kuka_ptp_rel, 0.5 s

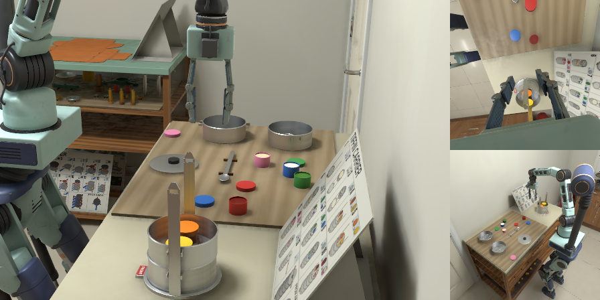R joints 37 24 27 85 -13 73 -105, 518 -163 1131, -1 -4 -100, 99 12 -1, 57. Torso joints 388. Base. Camera 748 -1457 1552, -14 92 -36, 99 16 2

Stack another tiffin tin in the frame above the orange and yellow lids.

PTP_REL {A1 -12.03, A2 2.86, A3 3.07, A4 3.35, A5 0.45, A6 -4.67, A7 12.54}
